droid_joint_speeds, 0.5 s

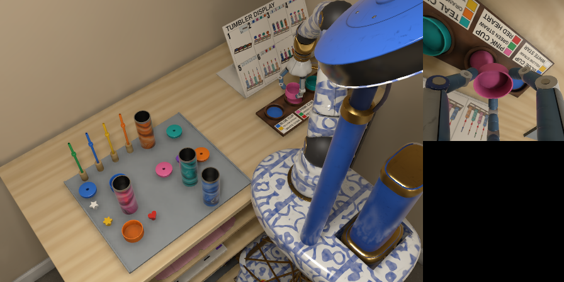R joints 46 32 6 108 -2 42 -132, 396 -278 947, 0 5 -100, -6 100 5, 59, tips 0 -37 147, 32 18 146, -33 18 146. Torso joints 592. Base. Camera -294 674 2084, 48 -38 -79, -64 -77 -2

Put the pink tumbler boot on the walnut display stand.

[0.04, 0.12, -0.01, -0.14, -0.01, 0.03, -0.05, 0.69, 0.000, 0.000, 0.000, 0.000, 0.000, 0.000, 0.000, 0.000, 0.000, 0.000, 0.000, 0.000, 0.000]
